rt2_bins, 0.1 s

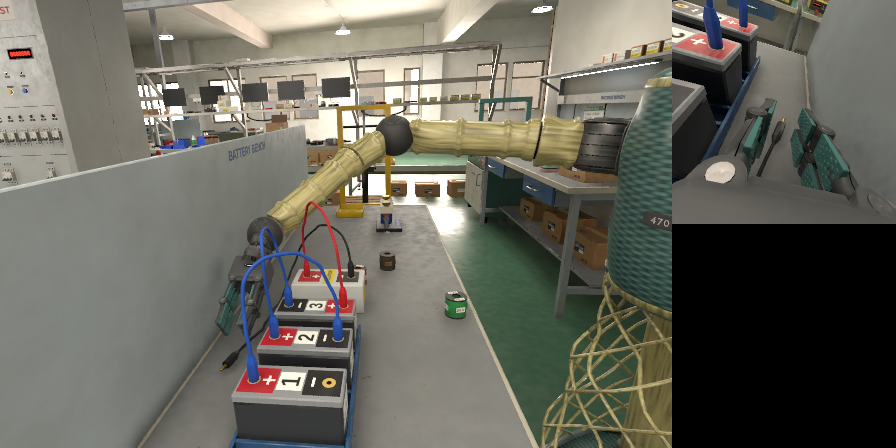R 982 -246 71, 43 76 -49, 87 -49 0, 32. Base. Camera 993 426 460, -31 -90 -29, -94 33 -4

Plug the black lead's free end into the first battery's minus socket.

0 130 130 123 127 128 129 183 128 128 128
